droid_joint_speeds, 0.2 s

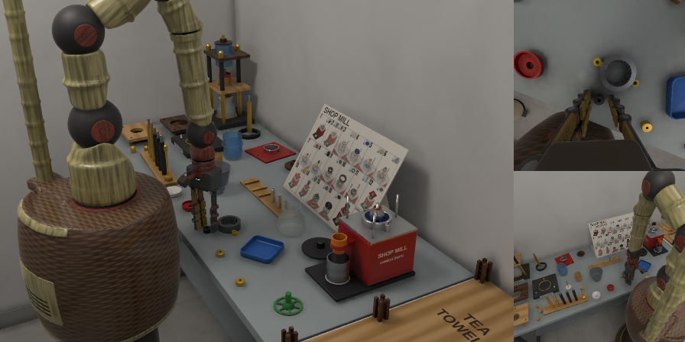R joints 16 -2 56 121 -2 6 -22, 298 -79 29, -1 0 -100, 13 -99 0, 36. Torso joints 260. Camera -686 -1222 907, 65 62 -43, 69 -73 -2

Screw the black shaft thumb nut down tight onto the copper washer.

[0.01, 0.05, 0.03, -0.02, 0.14, -0.07, -0.16, 0.87, 0.000]
